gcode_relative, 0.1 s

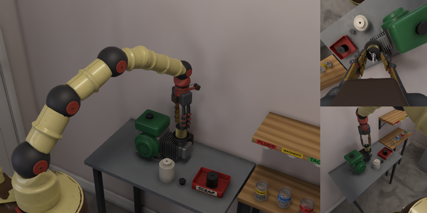R 782 -9 242, 0 0 -100, 22 98 0, 49. Camera -454 -1113 1483, 58 58 -57, 70 -71 -1

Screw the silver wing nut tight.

G91 G1 X0.0 Y0.0 Z0.0 A0.0 B0.0 C0.0 S9.0
